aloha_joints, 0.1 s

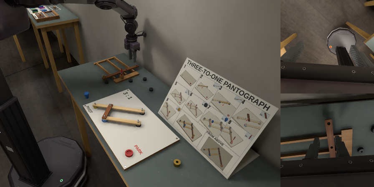R joints 82 60 -113 67 -61 8 135, 494 -475 80, 0 0 -100, -57 -82 0, 36. L joints -29 130 34 116 -72 29 143, 430 292 355, 0 0 -100, 0 -100 0, 110. Torso joints 890. Base. Camera -608 -982 704, 74 31 -60, 38 -93 -1
[-0.510, 2.263, 0.602, 2.029, -1.259, 0.510, 2.488, 1.00, 1.438, 1.039, -1.975, 1.175, -1.061, 0.131, 2.360, 0.33, 0.890, 0.000, 0.000, 0.000]

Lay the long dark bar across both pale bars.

[-0.509, 2.262, 0.602, 2.029, -1.259, 0.510, 2.488, 1.00, 1.419, 1.027, -1.971, 1.159, -1.044, 0.128, 2.375, 0.33, 0.890, 0.000, 0.000, -0.001]
